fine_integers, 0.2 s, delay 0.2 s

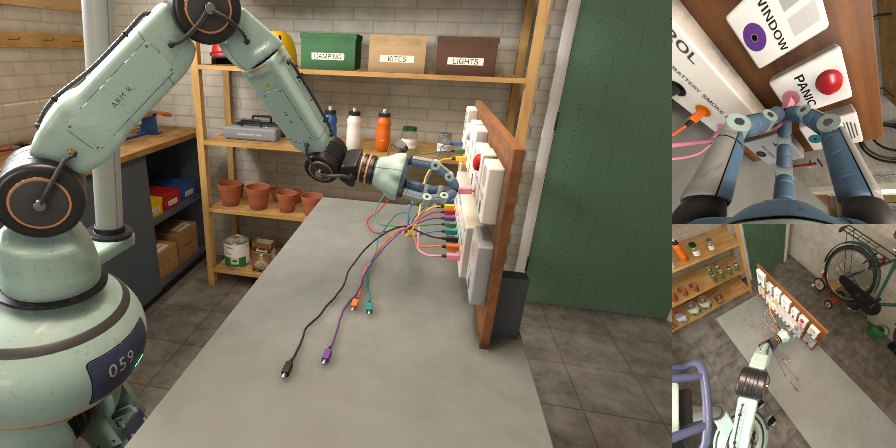R 607 303 229, 99 -2 -16, 6 -86 50, 1, tips 0 -8 146, 8 5 147, -7 5 146. Base. Camera 563 -560 477, -19 91 -36, 98 21 3
60719,30283,22909,20861,5477,17634,146,0,-779,14618,823,549,14695,-715,462,14647,0,0,0

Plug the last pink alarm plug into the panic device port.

60922,30374,22934,20893,5486,17600,3159,0,1733,12905,-2382,-1349,11892,2392,-1334,11940,-1,-2,0
